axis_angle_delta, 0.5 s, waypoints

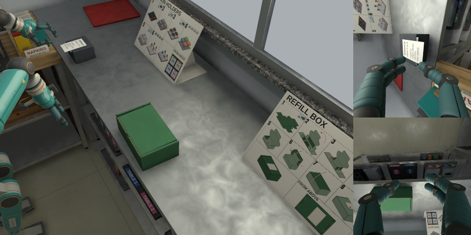R 418 -316 177, 24 0 -97, -1 100 0, 53, tips 0 -36 146, 12 34 147, -12 34 147. L 549 265 148, 75 1 -66, -66 3 -75, 26, tips 0 22 145, 12 -21 147, -12 -21 146. Base. Camera 361 -1170 948, 37 59 -72, 85 -53 0

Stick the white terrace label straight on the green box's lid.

right position: 0.0 0.0 0.0; gripper: 5.3; thumb: 0.0 -0.1 0.0; index: 0.0 0.1 0.0; middle: 0.0 0.0 0.0
left position: 0.3 -0.1 -1.6; rotation: -0.46 -0.74 0.48 3.1; gripper: 2.6; thumb: 0.0 0.0 0.0; index: 0.0 0.0 0.0; middle: 0.0 0.1 0.0
